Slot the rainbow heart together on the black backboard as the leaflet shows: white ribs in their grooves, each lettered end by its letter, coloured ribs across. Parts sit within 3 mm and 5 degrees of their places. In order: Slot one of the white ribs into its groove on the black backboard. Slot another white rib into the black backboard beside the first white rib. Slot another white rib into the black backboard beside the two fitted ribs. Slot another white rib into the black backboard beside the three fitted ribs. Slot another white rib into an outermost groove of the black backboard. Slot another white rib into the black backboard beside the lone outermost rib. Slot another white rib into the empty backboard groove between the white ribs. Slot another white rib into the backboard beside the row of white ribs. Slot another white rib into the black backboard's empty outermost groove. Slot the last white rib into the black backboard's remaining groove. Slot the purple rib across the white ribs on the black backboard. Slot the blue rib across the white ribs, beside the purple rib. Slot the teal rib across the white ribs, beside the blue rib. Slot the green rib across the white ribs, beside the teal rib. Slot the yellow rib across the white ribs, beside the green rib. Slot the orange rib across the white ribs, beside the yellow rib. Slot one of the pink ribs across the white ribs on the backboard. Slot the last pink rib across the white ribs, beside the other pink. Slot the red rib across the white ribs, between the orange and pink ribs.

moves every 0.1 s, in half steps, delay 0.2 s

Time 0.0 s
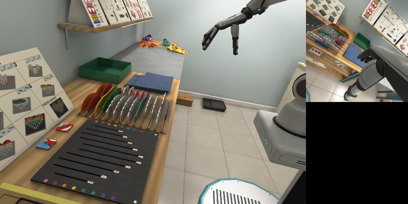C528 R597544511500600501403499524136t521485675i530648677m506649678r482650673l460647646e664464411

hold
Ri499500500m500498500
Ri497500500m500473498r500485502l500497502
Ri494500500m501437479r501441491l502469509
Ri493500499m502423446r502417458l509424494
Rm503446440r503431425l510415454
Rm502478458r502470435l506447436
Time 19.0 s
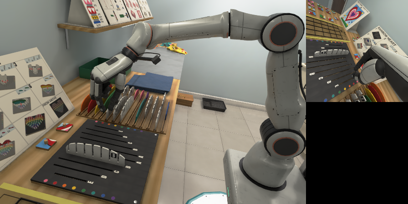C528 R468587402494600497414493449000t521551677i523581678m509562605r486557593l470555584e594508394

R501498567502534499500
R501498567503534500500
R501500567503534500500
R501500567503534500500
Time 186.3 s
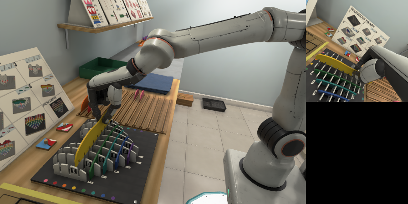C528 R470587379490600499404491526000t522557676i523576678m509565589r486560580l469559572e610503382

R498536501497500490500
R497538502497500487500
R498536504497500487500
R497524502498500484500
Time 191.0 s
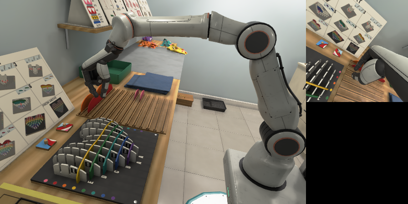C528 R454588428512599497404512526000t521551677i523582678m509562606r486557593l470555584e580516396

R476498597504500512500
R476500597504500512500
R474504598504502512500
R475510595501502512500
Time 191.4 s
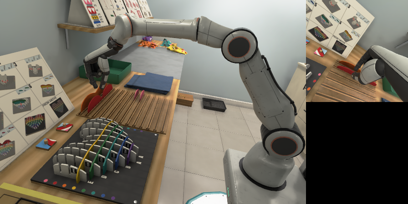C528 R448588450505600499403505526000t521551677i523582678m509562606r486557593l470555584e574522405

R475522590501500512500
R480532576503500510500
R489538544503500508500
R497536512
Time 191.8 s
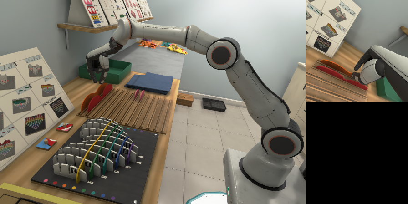C528 R442591470498600500403498526000t521551677i523582678m509562606r486557593l470555584e568531415

R500522497
hold
hold
R502498499501500502500
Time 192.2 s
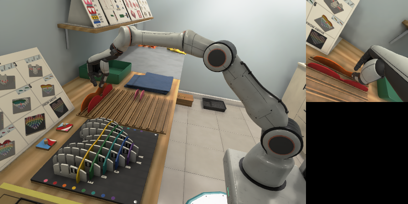C528 R441598474496600501403496526000t521551677i523582678m509562606r486557593l470555584e566534418

R502498499
R502500496
R501506494
R502516496
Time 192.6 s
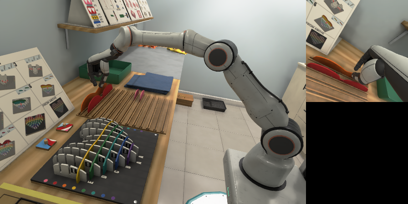C528 R441598474495600501404495526000t521551677i523582678m509562606r486557593l470555584e567534418

R502522499
R500526500500500497500
R500528500499500496500
R499522498499500496500t500505500i500496500
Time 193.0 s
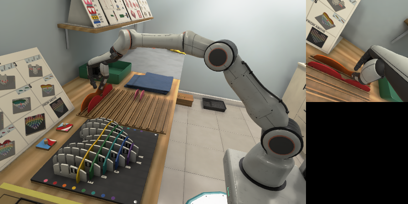C528 R441602473495600501404495526000t521551677i523582678m509562606r486557593l470555584e567534418

R502508499
R502500499t500505500i500496500
R503498500t500505500i501495500
Rt500504499i500497499m500500499
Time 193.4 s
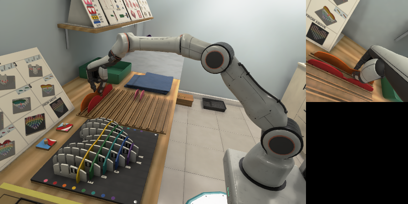C528 R440606473498600501403498526000t521555677i523579678m509562606r486557593l470555584e565536418

Rt501509497i502491497m500500496r499500497l500501497
Rt501514494i502486494m500499495r500500496l501500496
Rm500500495r500500496l501501496
Rt501515495i502485495m500500495r500500496l501501496
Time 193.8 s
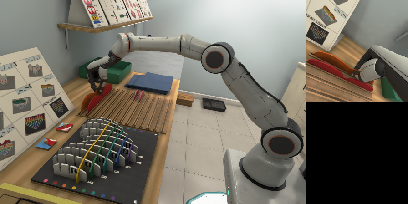C528 R440606473498600501403498526000t522557677i523578678m509562603r486557592l470556583e565536418

Rm500500496r500500496
Rm500500496r500501496l500501497
Rm500500496r500501496l500501497
hold
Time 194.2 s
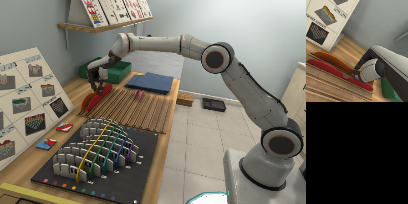C528 R440606473498600501403498526000t521557677i523577678m509562597r486557587l470557578e565536418

R500498497m500500496r499501496l500501497
R502496496
Rm500501497r499501497l500501497
hold
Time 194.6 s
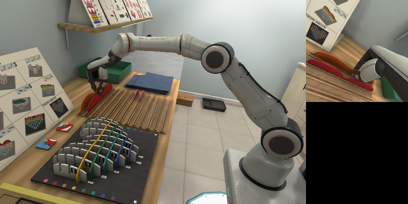C528 R440606473498600501403498526000t521557677i523577678m509562592r486558582l470558574e565536418

Rm500502498r500502499
R502494499
R502470499
R500442500m500500499r499502499
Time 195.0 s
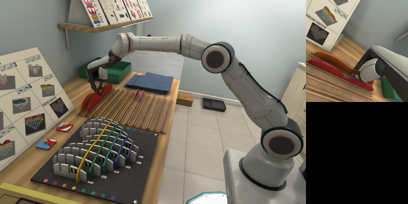C528 R440606473498600501403498526000t521557677i523577678m509564590r486559580l469559572e565536418

R502412499
R504402492
R511410461
R520436427498500501500
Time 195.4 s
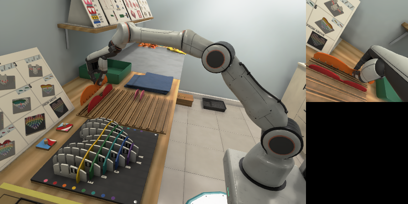C528 R440595473498600501403498526000t521557677i523577678m509564589r485561579l469559572e565535418

R524460403500500503500
R526478396501500502500
R528490395
R530494394500500500500
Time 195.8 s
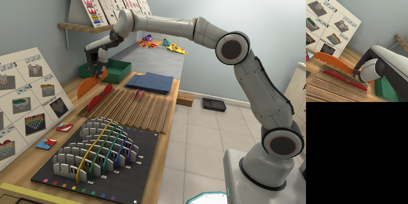C528 R444580457496600501404496526000t521557677i523577678m509564589r485561579l469559572e572525410

R527496394500500503500
R527498394
R527498394
R528498395500498500500
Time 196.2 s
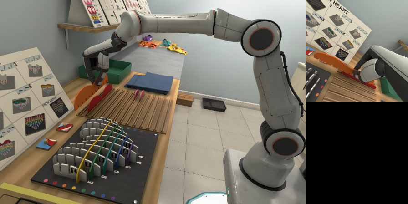C528 R450579434494600502404493526000t521557677i523577678m509564589r485561579l469559572e584513398

R528498395
R528498395498500501500
R526500396498500501500
R528502398
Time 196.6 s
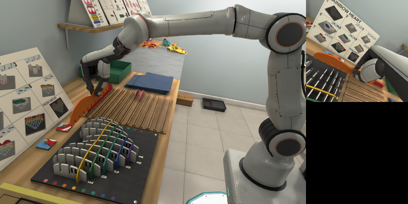C528 R455579410493600502404492526000t521557677i523577678m509564589r485561579l469559572e594508389

R528510398500498500500
R525516408500500503500
R517524434
R512526463
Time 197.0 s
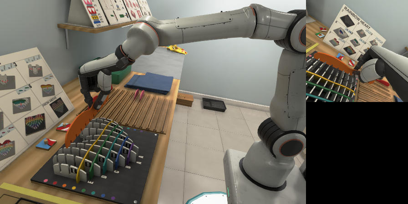C528 R461581388491600502404491526000t521557677i523577678m509564589r485561579l469559572e601505384

R507516487
R503504498
hold
hold
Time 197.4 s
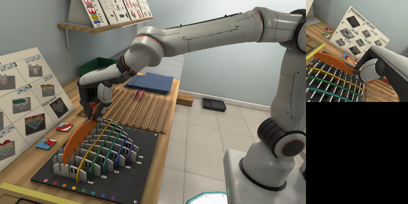C528 R463585380490599502404490526000t521557677i523577678m509564589r485561579l469559572e603504382

hold
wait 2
R502496503
hold
hold
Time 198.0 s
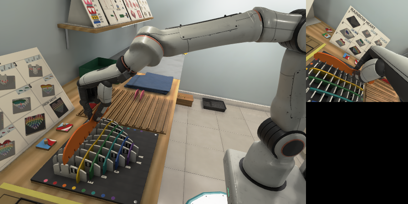C528 R463586380490600501404490526000t521557677i523577678m509564589r485561579l469559572e603504382

hold
R504504502500500503500
R506510501499500506500
R507512502498500507500
R505512504498500507500t503515495
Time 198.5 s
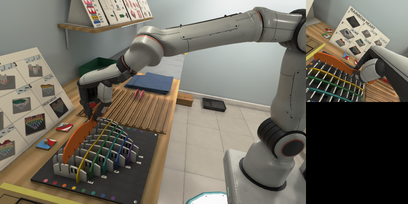C528 R463585380490600501404490526000t521557677i523577678m509564589r485561579l469559572e603504382

R504516502
R503518500
R500522503498502491500
R497524502497502482500
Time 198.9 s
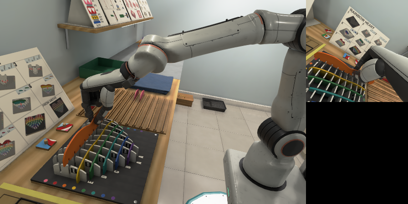C528 R463589381486599500405486526000t522557677i523577678m509564589r485561579l469559572e605504382

R494526502497500480500
R497526502497498480500
R497526502496498478500
R497524502494500479500
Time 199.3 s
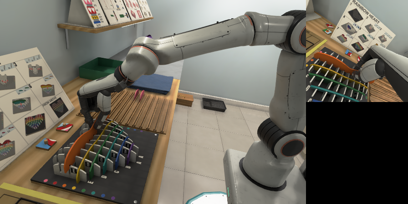C528 R463594381494600499404495527000t522557677i523577678m509564589r485561579l469559572e598506382

R497518502495500481500
R497510502497500482500
R498506501497500482500
R498506501498500484500
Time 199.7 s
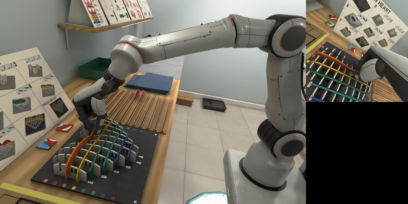C528 R462600381510599496404511526000t522557677i523576678m509564589r485561579l469559572e588510382

R500506503499500488500
R501506502
hold
hold
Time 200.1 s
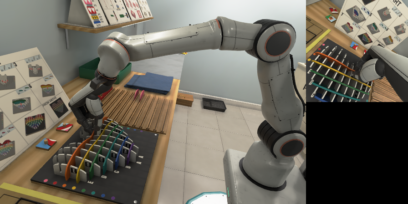C528 R462602381523597494406524526000t522556677i523576678m509564589r485561579l469559572e581513383

hold
Rt502512496i502490496
Rt501504499i501497499
R503498500t500499500i500501500l500500501
Rt500499500i500501500l500500501
Rt500498500i499502500l501500500
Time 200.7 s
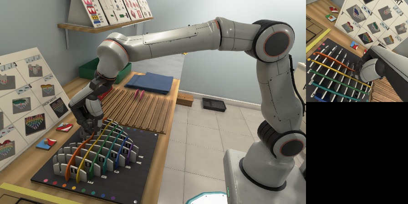C528 R462603381523597494406524526000t522556677i523576678m509564589r485561579l469559572e581513383

Rt500498500i499502500l501500500
Rt500497500i499504500
hold
Ri500501500
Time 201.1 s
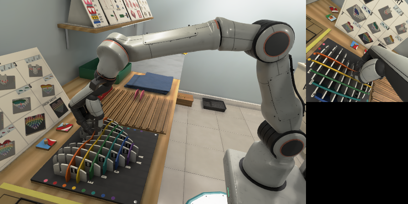C528 R462603381523597494406524526000t522553677i523579678m509564589r485561579l469559572e581514383

Rt500498500
Rr501500500l499500500
R503496500
Rt500497500
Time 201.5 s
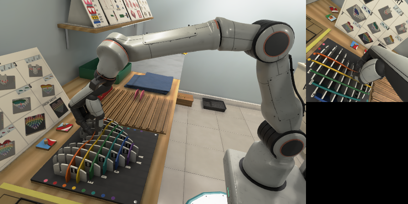C528 R462603381523597494406524526000t522552677i523581678m509564589r485561579l469559572e581514383

R503494500
R503492500r499500500l501500500
R503486500t500497501
R504484502t500497501
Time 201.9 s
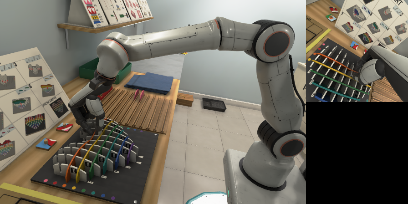C528 R462602381523597494406524526000t522552676i523580678m509564589r486561579l467559572e581513383

R502488503t500497501
hold
hold
hold
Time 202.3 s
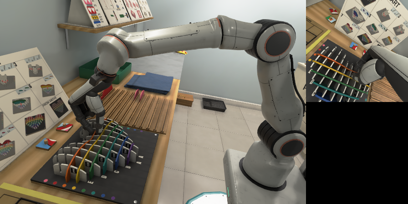C528 R462600381523597494406524526001t522550677i523580678m509564589r485561580l468559572e582513383

R503472500
R506446508500500503500
R518440539502500506500t499500500m500500503r500499502l501500502
R529456574502500506500t500502500i500501500m500498507r500497505l502496504
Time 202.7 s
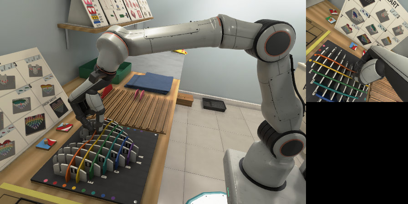C528 R462596381523597494406524526002t522549677i523580678m509564589r485561580l468559572e582513383

R535474592500500507500m500496508r501495506l501498504
R538484599502500509500m499500507r500498508l501498507
R538492599502500509500m499501506l501499506
R538496599502500509500m500501506r500500503l501500503
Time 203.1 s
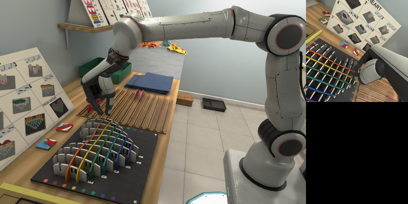C528 R468588397518598495405518526000t522550677i523581678m509561596r486557585l469557576e590509386

R538498599503500508500m500500503r500500503l501500502
R540498598503500508500m500500503r500500503l500500503
R540498598503500508500m500500503r500500503
R538498599503500508500r500500502l500500502
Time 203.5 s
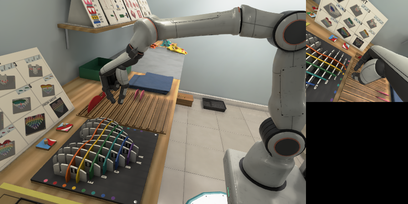C528 R475587419511599497404511526000t522551677i523581678m509562602r486557591l470556582e599506390

R538498599503500510500
R538498599503500510500
R541498600503500508500
R538498599503500508500
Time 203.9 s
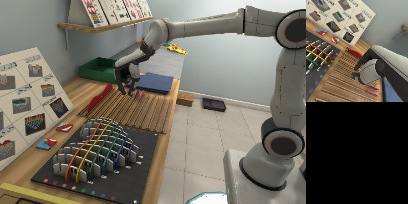C528 R482587438505600498404505526000t522551677i523581678m509562605r486557593l469556584e604505393

R538500599503500508500
R538502599505500509500
R539504596505500509500
R538510595502500509500
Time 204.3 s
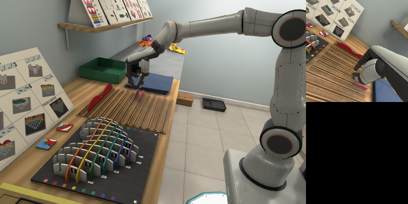C528 R491588463498600500403498525000t522551677i523581678m509562605r486557594l469556584e606505398

R533526586502500509500
R529544571503500508500
R516546538
R506540511
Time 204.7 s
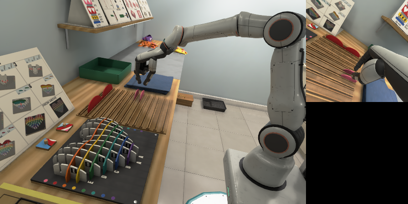C528 R497590481492600501404492525000t522551677i523581678m509562605r486557594l469556584e605507405

R500522497
R502506496
hold
hold
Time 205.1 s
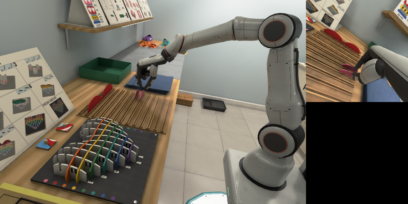C528 R499599487490600502404490525000t522551677i523581678m509562605r486557594l469556584e604508408

hold
hold
R500500497
R499500496
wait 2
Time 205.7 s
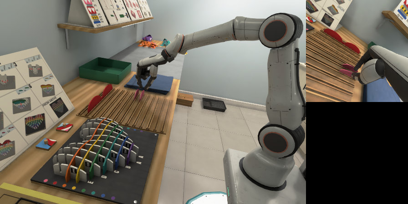C528 R499599486490600503404490525000t522551677i523581678m509562605r486557594l469556584e604508408

hold
R502502499
R503508500
R503518500
R502524499
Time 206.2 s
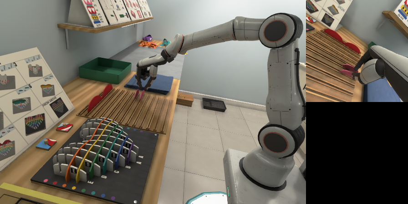C528 R499599486490600503404490525000t522551677i523581678m509562605r486557594l469556584e604508408

R502526499
R502524499t500505499i500498500
R502516499501502502500t499507499i500496500
R503508498i500496500
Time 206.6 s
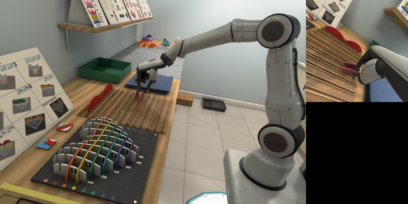C528 R499604486491600502404490525000t522551677i523581678m509562605r486557594l469556584e603508409

Rt500504500i501495500
R502498499t501502499i501497499
Rt501507497i501492496m500500497r500500497l501500497
Rt502513495i502487494m500499495r500500496l501501496
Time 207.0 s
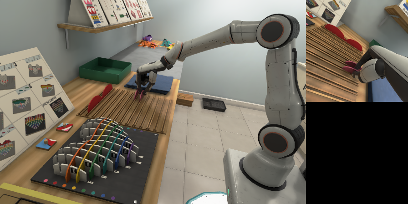C528 R499607486490599503404489526000t521556677i523579679m509562605r486557594l469556584e603509409

Rt501514495i502487495r500500496
Rt501513496m500500495r500500496l501501496
Rm500500495r500500496
Rr500501496l501501497
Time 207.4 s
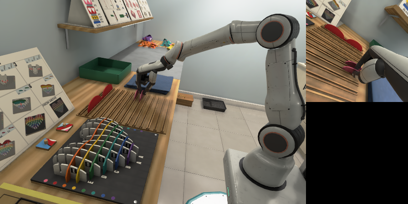C528 R499607486490599503404490526000t522557676i523577677m509562602r486557590l470556581e603509409

R502494499m500500496r500501496l500501497
R502472499m500500496r500501496l500501497
R500444500
R500418500m500500496r499501497l500501497
